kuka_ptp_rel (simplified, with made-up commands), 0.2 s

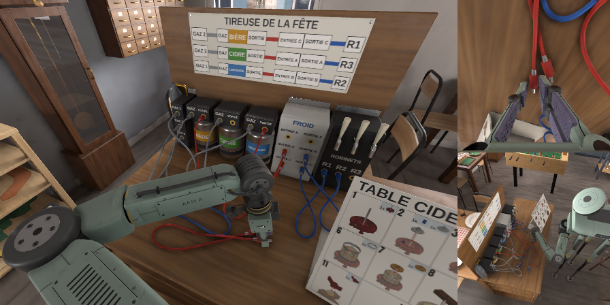R joints -88 89 84 140 -98 -83 19, 536 47 29, 6 -20 -98, 94 33 -1, 21. Torso joints 602. Base. Camera 235 32 563, 72 30 -63, 38 -92 0

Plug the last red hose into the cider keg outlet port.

PTP_REL {A1 -0.89, A2 -0.28, A3 0.34, A4 0.13, A5 0.35, A6 -0.02, A7 0.79}
GRIP(21.2)
